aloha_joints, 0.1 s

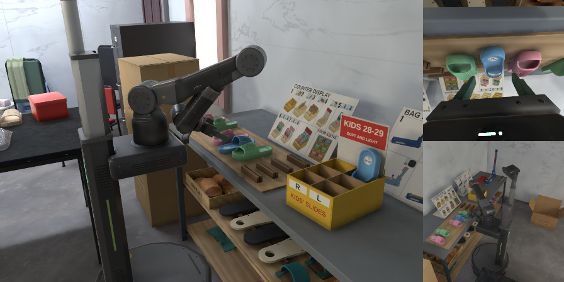R joints 38 78 141 147 86 -26, 366 -15 91, 81 6 -58, -8 100 -1, 82. Torso joints 525. Base. Camera -251 -1360 621, 37 86 -35, 91 -40 -4
[0.656, 1.361, 2.469, 2.566, 1.509, -0.456, 0.74, 0.525, 0.000, 0.000, 0.000]

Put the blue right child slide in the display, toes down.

[0.568, 1.344, 2.406, 2.634, 1.453, -0.354, 0.74, 0.525, 0.000, 0.000, 0.000]
